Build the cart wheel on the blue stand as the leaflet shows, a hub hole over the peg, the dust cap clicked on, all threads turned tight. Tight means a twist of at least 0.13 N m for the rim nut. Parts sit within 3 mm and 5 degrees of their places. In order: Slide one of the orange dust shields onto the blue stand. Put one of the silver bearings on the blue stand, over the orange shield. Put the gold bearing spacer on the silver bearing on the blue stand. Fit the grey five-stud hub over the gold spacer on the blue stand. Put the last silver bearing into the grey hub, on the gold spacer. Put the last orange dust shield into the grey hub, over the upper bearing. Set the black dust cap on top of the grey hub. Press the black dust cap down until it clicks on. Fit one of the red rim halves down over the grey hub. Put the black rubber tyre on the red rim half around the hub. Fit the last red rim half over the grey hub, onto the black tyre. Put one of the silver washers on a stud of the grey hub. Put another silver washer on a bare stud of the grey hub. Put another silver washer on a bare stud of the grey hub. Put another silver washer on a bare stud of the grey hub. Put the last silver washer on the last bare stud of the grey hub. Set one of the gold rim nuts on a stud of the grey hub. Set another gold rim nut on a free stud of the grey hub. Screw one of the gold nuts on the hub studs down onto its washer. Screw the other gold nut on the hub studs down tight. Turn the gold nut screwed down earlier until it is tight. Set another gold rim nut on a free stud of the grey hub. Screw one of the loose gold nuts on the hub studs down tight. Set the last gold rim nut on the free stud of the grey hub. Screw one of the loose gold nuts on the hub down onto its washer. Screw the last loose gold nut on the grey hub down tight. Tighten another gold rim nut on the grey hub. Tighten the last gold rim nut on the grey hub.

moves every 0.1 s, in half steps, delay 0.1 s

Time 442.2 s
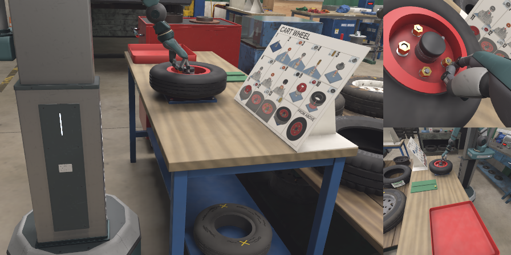C523 R483587593479598500598521502000t533578594i528606623m506540564e424452588

R504488521500494500500i501503499
R512488517500496500500i500504499
R518492512
R526504509500498500500
R528516500500500500500i499503498
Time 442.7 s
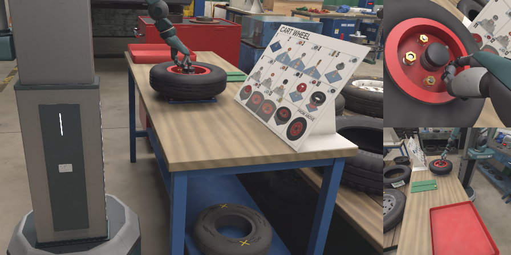C523 R486586597479598499598521506000t533578594i529609622m506540564e424452590

R519514490500502500500i500502499
R508506481500506500500i500501499
R499500476500506500500
R492500478500506500500
R485500483i499498501
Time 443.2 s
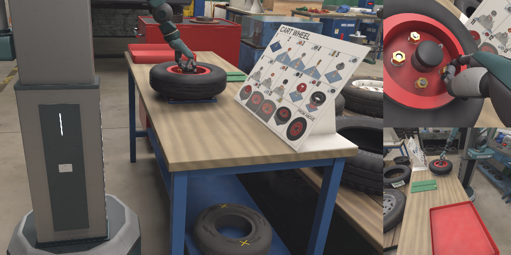C523 R488588593479598499598521502000t533578594i530613620m506540564e427454588

R479500488500502500500
R477500494
R477500502i499495502
R481502510500498500500i501494503
R485500519500494500500i502493503
